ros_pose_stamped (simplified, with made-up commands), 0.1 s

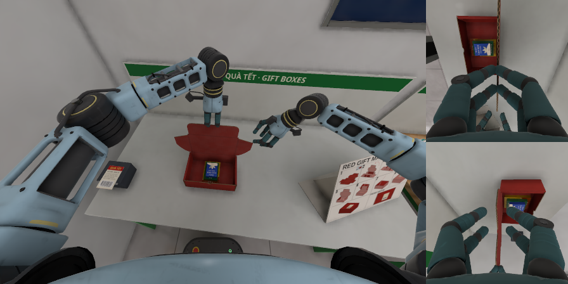R 508 -194 253, 18 45 -88, -98 16 -12, 29, tips 19 -23 131, 19 23 131, -19 23 131, -19 -23 131. L 529 -2 318, 1 0 -100, 100 -10 1, 0, tips 19 3 130, 19 -8 131, -19 -6 130, -19 6 130. Base. Head 0 52. Camera 129 -2 711, 61 0 -79, 0 -100 0
right_pose: {position: {x: 0.5075, y: -0.1943, z: 0.2530}, orientation: {x: -0.638, y: 0.729, z: 0.113, w: 0.220}}
right_gripper: {position: 0.0294}
right_thumb: {thumb_x: 0.0187, thumb_y: -0.0231, thumb_z: 0.1310}
right_index: {index_x: 0.0186, index_y: 0.0225, index_z: 0.1313}
right_middle: {middle_x: -0.0186, middle_y: 0.0231, middle_z: 0.1311}
right_ring: {ring_x: -0.0186, ring_y: -0.0229, ring_z: 0.1311}
left_pose: {position: {x: 0.5291, y: -0.0023, z: 0.3176}, orientation: {x: 0.741, y: 0.671, z: 0.002, w: 0.003}}
left_gripper: {position: 0.0000}
left_thumb: {thumb_x: 0.0186, thumb_y: 0.0034, thumb_z: 0.1297}
left_index: {index_x: 0.0186, index_y: -0.0083, index_z: 0.1308}
left_middle: {middle_x: -0.0186, middle_y: -0.0062, middle_z: 0.1302}
left_ring: {ring_x: -0.0186, ring_y: 0.0061, ring_z: 0.1302}
base: {forward: 0.0000, left: 0.0000, turn_left: 0.000}
head: {pan: 0.000, tilt: 0.907}

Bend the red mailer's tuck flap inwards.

right_pose: {position: {x: 0.5086, y: -0.1943, z: 0.2523}, orientation: {x: -0.638, y: 0.729, z: 0.113, w: 0.220}}
right_gripper: {position: 0.0296}
right_thumb: {thumb_x: 0.0187, thumb_y: -0.0225, thumb_z: 0.1310}
right_index: {index_x: 0.0186, index_y: 0.0229, index_z: 0.1313}
right_middle: {middle_x: -0.0186, middle_y: 0.0234, middle_z: 0.1314}
right_ring: {ring_x: -0.0186, ring_y: -0.0227, ring_z: 0.1312}
left_pose: {position: {x: 0.5142, y: -0.0004, z: 0.3111}, orientation: {x: 0.741, y: 0.671, z: -0.001, w: 0.002}}
left_gripper: {position: 0.0002}
left_thumb: {thumb_x: 0.0186, thumb_y: -0.0236, thumb_z: 0.1107}
left_index: {index_x: 0.0186, index_y: 0.0327, index_z: 0.0968}
left_middle: {middle_x: -0.0186, middle_y: 0.0328, middle_z: 0.0972}
left_ring: {ring_x: -0.0186, ring_y: -0.0329, ring_z: 0.0972}
base: {forward: 0.0000, left: 0.0001, turn_left: 0.000}
head: {pan: -0.002, tilt: 0.907}
